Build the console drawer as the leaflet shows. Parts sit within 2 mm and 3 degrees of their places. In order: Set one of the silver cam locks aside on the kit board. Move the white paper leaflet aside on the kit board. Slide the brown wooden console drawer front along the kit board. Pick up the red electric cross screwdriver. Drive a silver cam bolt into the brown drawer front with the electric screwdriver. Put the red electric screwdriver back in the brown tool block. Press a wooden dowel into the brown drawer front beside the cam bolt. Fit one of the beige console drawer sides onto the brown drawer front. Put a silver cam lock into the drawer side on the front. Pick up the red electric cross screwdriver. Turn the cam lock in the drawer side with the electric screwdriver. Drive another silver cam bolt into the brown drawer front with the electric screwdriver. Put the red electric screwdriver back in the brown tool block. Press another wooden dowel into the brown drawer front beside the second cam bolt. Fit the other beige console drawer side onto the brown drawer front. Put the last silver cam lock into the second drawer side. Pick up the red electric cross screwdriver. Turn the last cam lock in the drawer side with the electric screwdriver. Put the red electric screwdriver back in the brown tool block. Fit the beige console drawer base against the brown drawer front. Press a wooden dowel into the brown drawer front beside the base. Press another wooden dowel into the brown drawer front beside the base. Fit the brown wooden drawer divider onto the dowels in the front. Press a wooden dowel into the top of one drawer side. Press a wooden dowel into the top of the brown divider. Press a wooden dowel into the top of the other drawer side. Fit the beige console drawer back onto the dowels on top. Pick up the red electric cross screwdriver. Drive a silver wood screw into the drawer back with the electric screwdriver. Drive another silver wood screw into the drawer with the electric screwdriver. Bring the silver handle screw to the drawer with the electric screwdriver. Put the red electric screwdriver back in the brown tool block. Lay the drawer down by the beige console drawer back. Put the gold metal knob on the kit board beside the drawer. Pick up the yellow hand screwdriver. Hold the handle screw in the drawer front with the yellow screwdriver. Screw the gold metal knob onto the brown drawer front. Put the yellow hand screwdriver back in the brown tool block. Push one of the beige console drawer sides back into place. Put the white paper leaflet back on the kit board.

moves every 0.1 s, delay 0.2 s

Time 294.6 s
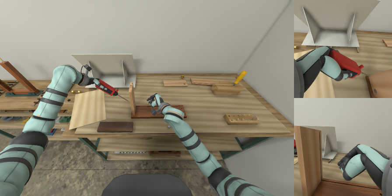C546 R499614354429559539522466591000t517537567i514540605m505537562e568625262 L436603369575566496529462412036t513484604i518436605m505434605e396594284 E500542

R482516495495500507500e499499504 L485520481497497482500
R484516497498500504500e497498504 L486520481497497482500
R486516498 L486520481498498483500
R487515499 L486521481498498482500
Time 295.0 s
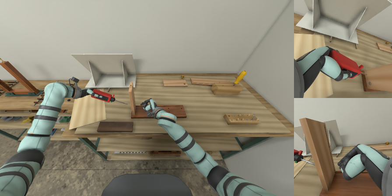C546 R490621352421552532525479595000t518537567i514540605m505537562e568624263 L430612361590543498521451415036t512484604i518436605m505434605e394604272 E500542

R488515499 L488521482498497483500
R489514498 L496521485498497485500
R490512498 L505521488498498489500
R495507499 L512517493499499494500
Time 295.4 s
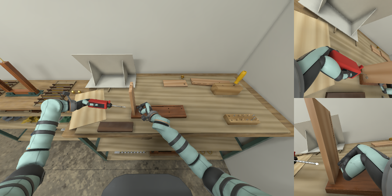C546 R483629352420551532525479595000t517537567i514540605m505537562e562625262 L424622353599515501509444418036t512484604i518436605m505434605e397613260 E500542

L515512497
Ri500499500 L511505499
R501498499i500500501
hold
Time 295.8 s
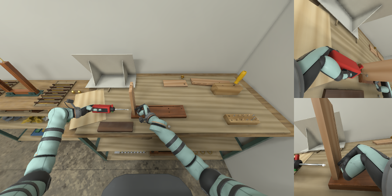C546 R481632352420551532525479595000t517537567i514540605m505537562e560626261 L429629351600509502507443418036t512484604i518436605m505434605e401617258 E500542

Lt507456478i499532488
hold
hold
R502498499 L502497499
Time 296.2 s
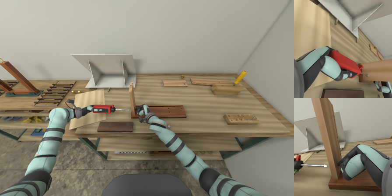C546 R481632352420551532525479595000t517537567i515539604m505537562e560626261 L429629351600509502507443418036t513484604i517436605m505434605e401617258 E500542

R503498499 L503497499
L502497499
hold
R501498499
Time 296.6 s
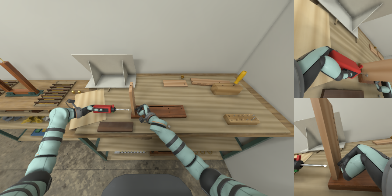C546 R481632352420551532525479595000t517537567i515539604m505537562e560626261 L429629351600510502507443418036t513484604i515436605m504435605e401617258 E500542

hold
L503499499
L506501500
L507503500500500499500
L507503499
L506502499e507504502
